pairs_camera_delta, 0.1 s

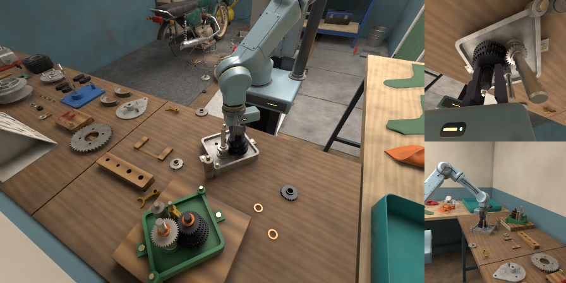R 71 -16 639, 8 80 60, -97 21 -15, 22. Base. Camera 538, -3 -69 -72

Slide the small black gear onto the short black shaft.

position x=-1 y=+0 z=+0 grip=+10 | base forward=+0 left=+0 turn_left=+0.0
